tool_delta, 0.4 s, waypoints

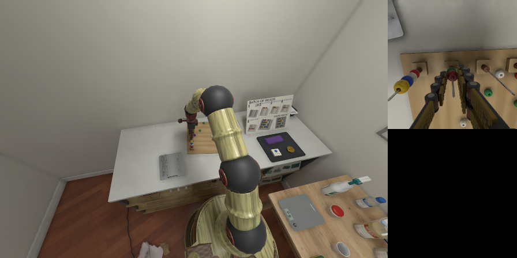R -17 841 624, 0 100 1, -3 -1 100, 20. Base. Head -11 51. Camera 1746, 0 78 63, 100 0 0

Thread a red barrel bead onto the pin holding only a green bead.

R500499500500500500516 B500500500
